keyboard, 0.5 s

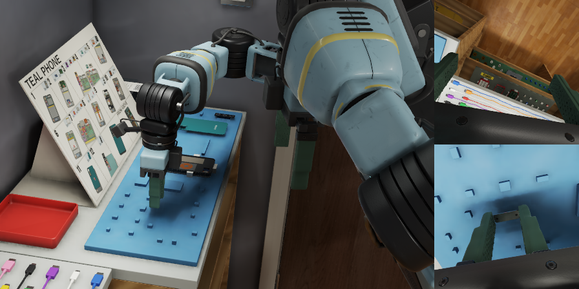R -74 693 1121, 0 100 0, 13 0 99, 29. L 129 409 784, 0 100 0, 10 0 -99, 110. Base. Camera 744, 3 45 89, 100 -7 0

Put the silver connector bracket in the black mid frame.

R> d7 r4 w120 e1 x2
